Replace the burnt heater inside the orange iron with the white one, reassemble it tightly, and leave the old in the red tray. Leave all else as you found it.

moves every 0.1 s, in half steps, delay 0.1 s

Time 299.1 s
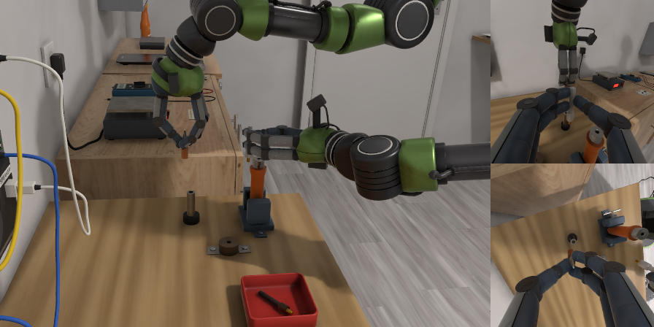C524 R475578456507600505600494495000t500492644i512508646m488501643e571524480 L508573452408507538538500593002t500509644i512490646m488490646e627538382

L523512542
L513514525
hold
L502502504500502500500
hold
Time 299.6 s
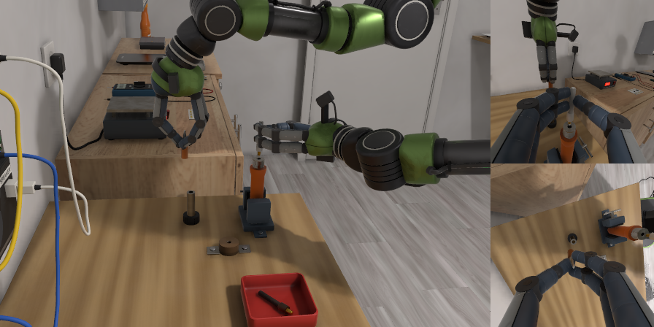C524 R475578456507600505600494495000t500492644i512508646m488501643e571524480 L512575460408507538538500592002t500509644i512490646m488490646e626539382

hold
hold
L502500499
L502500499497500499500t500485493m500515493
L502502499
L502504499
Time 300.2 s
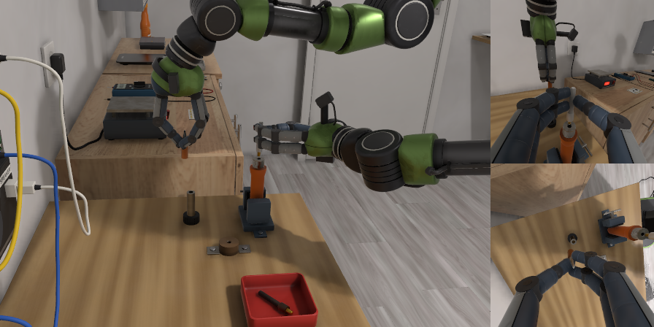C524 R475578456507600505600494495000t500492644i512508646m488501643e571524480 L512575460408507539539501592002t500509644i512490646m488490646e626539382

L503506501
L501506502
L501508502
L503508501
L502508499
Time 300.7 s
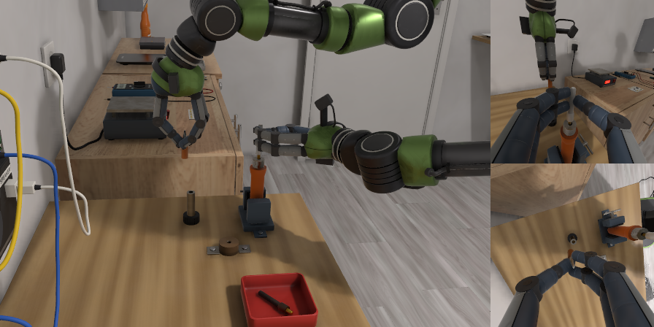C524 R475578456507600505600494495000t500492644i512508646m488501643e571524480 L511576460408508539539501592002t500509644i512490646m488490646e625539382

L502508499
L502508499
hold
hold
hold
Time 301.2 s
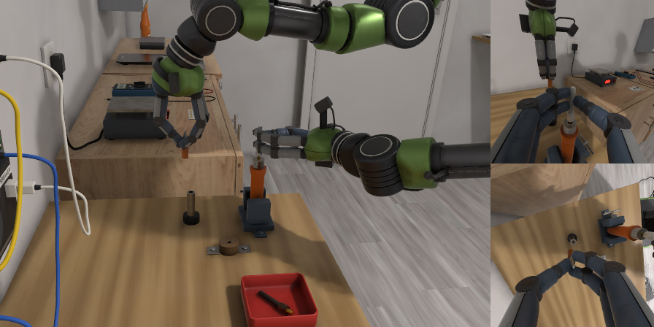C524 R475578456507600505600494495000t500492644i512508646m488501643e571524480 L511577460408507539539501592002t500509644i512490646m488491646e624539383

L504508500
L504510500
L504514498
L502514499
hold
hold
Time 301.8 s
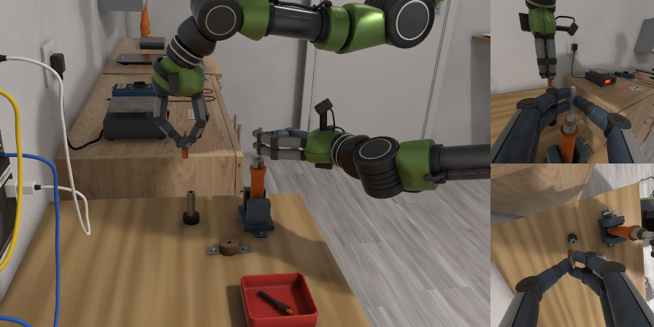C524 R475578456507600505600494495000t500492644i512508646m488501643e571524480 L511578460408507539539501592002t500509644i512490646m488491646e624539383

L504506498
L504502498
hold
hold
hold
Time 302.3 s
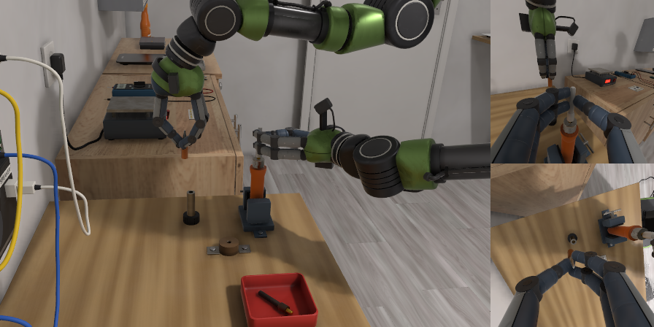C524 R475578456507600505600494495000t500492644i512508646m488501643e571524480 L511578460408507539539501592002t500509644i512490646m488491646e624539383

Lt500489496i500512495m500512495
Lt500496499i500504499m500504499
Lt500501500i500499500m500499500
L503502501t500502500i500498500m500498500
Rt500509496i500484492 Lt500503499i500497499m500497499
Lt500504500i500496500m500496500
Lt500508500i500493500m500493500
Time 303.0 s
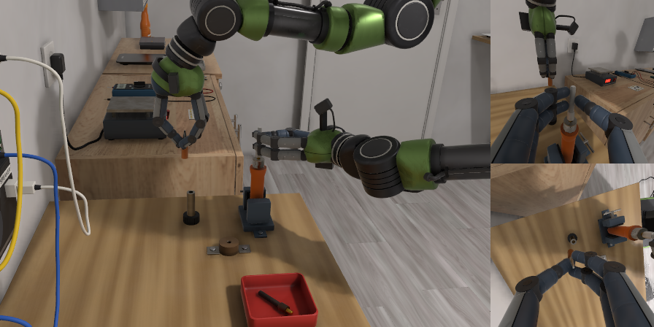C524 R475578456507600505600494495000t500492644i512508646m488501643e571524480 L511578460408508539539501592008t500513644i512488646m488488646e624539383

Lt500506501
Lt500505501
hold
L502498499m500499500
L502490499
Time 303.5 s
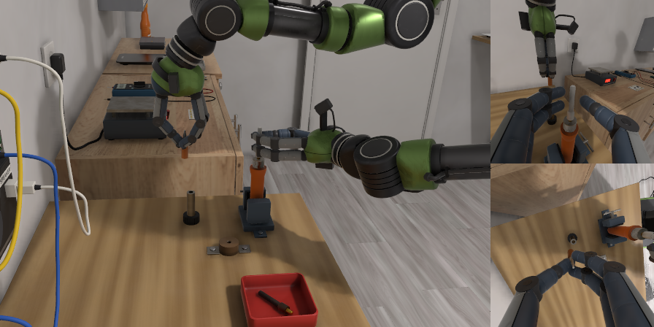C524 R475578456507600505600494495000t500492644i512508646m488501643e571524480 L512578460408508539539501592021t500520645i512481647m488482646e625539382

L502478499
L503466501
L502460499
L499460494
L495464487
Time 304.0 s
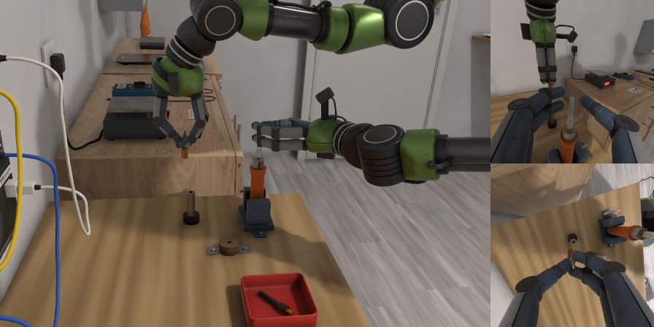C524 R475578456507600505600494495000t500492644i512508646m488501643e571524480 L511571459408508539539501592022t500520645i512481647m488481646e627538381

L493476479
L493488474
L496500480
L497506490
L501510497
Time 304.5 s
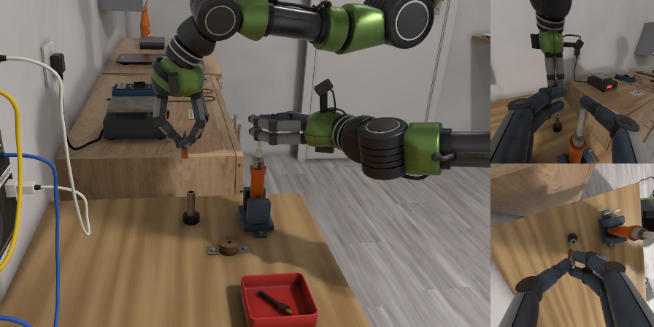C524 R475578456507600505600494495000t500492644i512508646m488501643e571524480 L510569455408508539539501592022t500520645i512481647m488481646e628538381

L500514500
L503518501
L503520501
L503522501
L504524498
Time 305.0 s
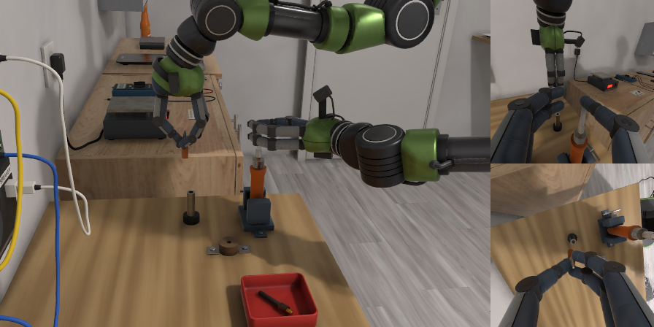C524 R475578456507600505600494495000t500492644i512508646m488501643e571524480 L510571455408506539539500592021t500520645i512481647m488481646e627538382

L504524498
hold
Lt500501500
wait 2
L504518500t500501501
hold
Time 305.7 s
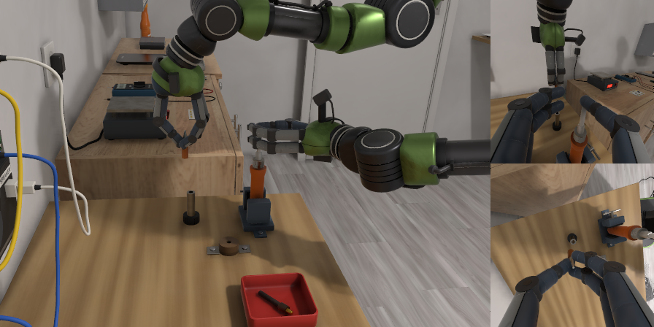C524 R475578456507600505600494495000t500492644i512508646m488501643e571524480 L510572455408506539539500592022t500520645i512481647m488481646e627539382

L504520498
hold
hold
Lt500501500
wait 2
R511488503 L504504500
R522476504 L510488497
R537464505497498499500 L530480488
R547456507 L555478479
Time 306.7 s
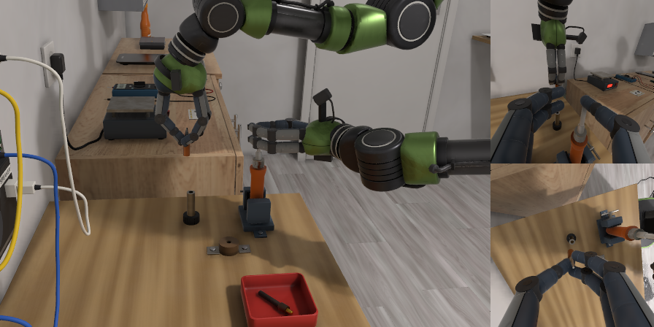C524 R477576456507600505600494495000t500492644i512508646m488501643e574526481 L510571455408508539539500592023t500521646i512481647m488481646e629538381

R557448508497500499500 L582490471499500503500
R566444508497500499500 L598504467
R570450508 L606520470502498504500t500499500
R570460508498500496500 L607530474503498505500
R564472509 L601536477502498508500
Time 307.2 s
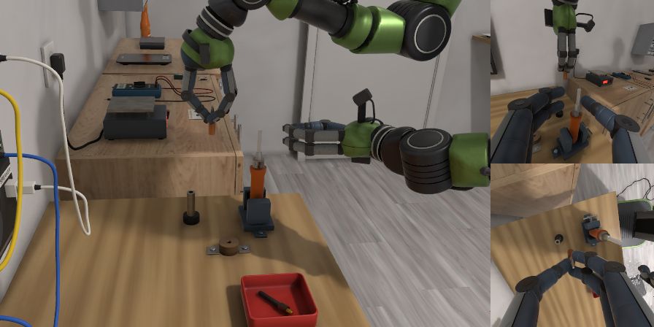C524 R489565458506600503600494496000t500492644i512508646m488501643e582530483 L527571449408507539539501592022t500521646i512481647m488481646e642535373

R558482510 L595536478
R549490507 L583532480501500506500
R541494505 L568524486
R526496502 L543514491
L520508496
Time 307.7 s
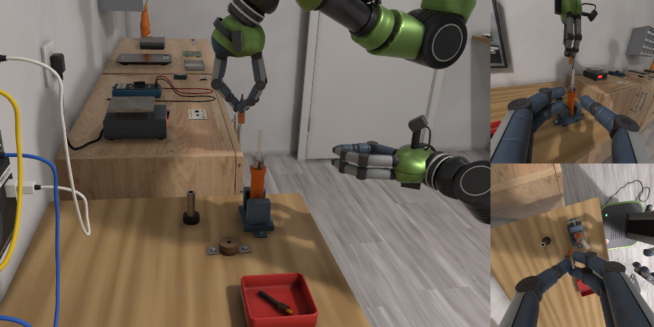C524 R502561459508600502600492496000t500492644i512508646m488501643e591534486 L547578444408502538538501592022t500520646i512481647m488481646e649530361

hold
hold
hold
R513498502
R523498501499500503500
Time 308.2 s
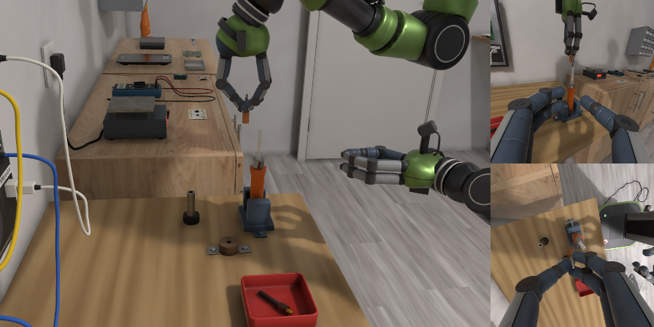C524 R503561459508600502600492496000t500492644i512508646m488501643e592534486 L550579444408502538538501592022t500520646i512481647m488481646e649530360

R531500499
R531502499499500503500
R525506500499500503500
R519512501
hold
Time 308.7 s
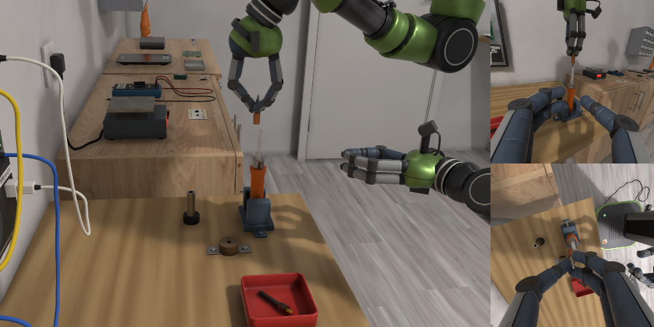C524 R509562459506600502600494496000t500492644i512508646m488501643e598536488 L550579444408502538538501592022t500520646i512481647m488481646e649530360

R507504501
hold
hold
R504500498
hold
R504502498
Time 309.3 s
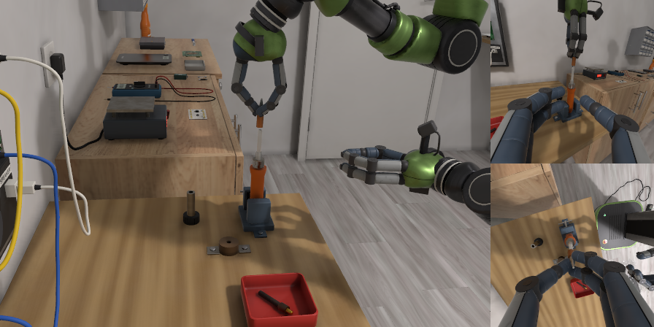C524 R510563459506600501600494496000t500492644i512508646m488501643e599536488 L550579444408502538538501592022t500520646i512481647m488481646e649530360

R504502500
R504504500
R503504501
R503506501
R501506502
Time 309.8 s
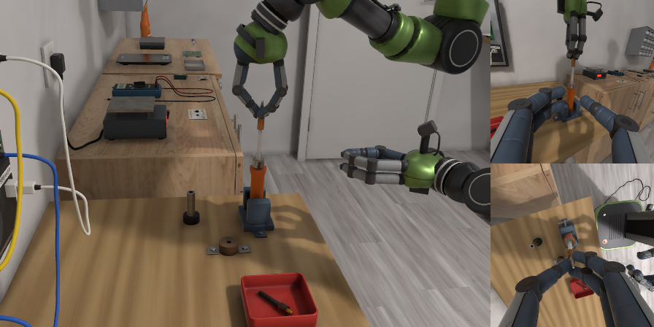C524 R510564459506600502600494496000t500492644i512508646m488501643e599536488 L550579444408502538538501592022t500520646i512481647m488481646e649530360

hold
R503502501
R503500501
hold
hold
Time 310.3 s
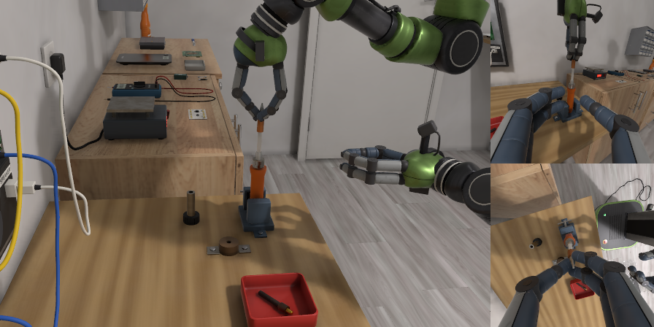C524 R510565459506600502600494496000t500492644i512508646m488501643e599536488 L550579444408502538538501592022t500520646i512481647m488481646e649530360

R503504501
R503510501
R503516501
R503518501
R503516501
R503514501
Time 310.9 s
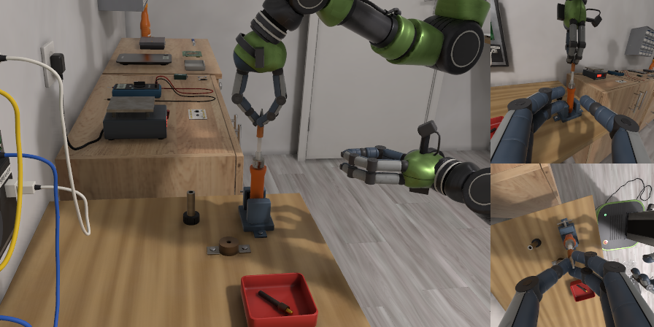C524 R510568459506600502600494496000t500492644i512508646m488501643e600537489 L550579444408502538538501592022t500520646i512481647m488481646e649530360

hold
hold
hold
Rt500507498i500487494m500497499
Rt500502499i500495498m500499499
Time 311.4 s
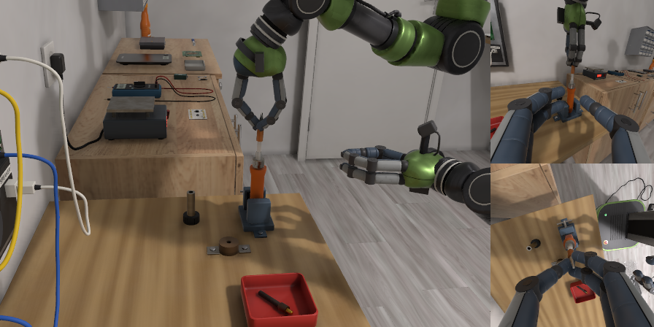C524 R510569459506600502600494496000t500492645i512508646m488501644e601537489 L550579444408502538538501592022t500520646i512481647m488481646e649530360

Rt500499500i500501500m500501500
Rt500498499i500502500m500503500
Rt500497499i500503499m500504500
Rt500496499i500504499m500505500
Rt500486501i500513500m500516502
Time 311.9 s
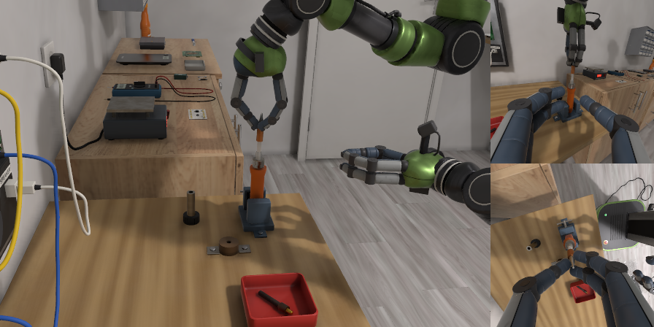C524 R510569459506600502600494496002t500488644i512511646m488504643e601537489 L550579444408502538538501592022t500520646i512481647m488481646e649530360

Rt500486501i500515500m500519502
Rm500517502
Ri500506500m500511501
Rt500498500
Rm500503501
